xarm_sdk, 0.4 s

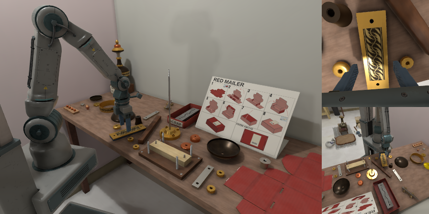R 325 -200 47, -1 0 -100, -62 -78 0, 70. Base. Camera -451 -653 528, 87 29 -40, 31 -95 -3
arm.set_servo_cartesian([325.3, -200.2, 46.5, 179.8, 0.3, -38.5])
arm.set_gripper_position(537)
base.move(0.0, 0.0, 0.0)

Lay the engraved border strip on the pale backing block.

arm.set_servo_cartesian([325.5, -201.0, 24.0, 179.8, 0.3, -38.4])
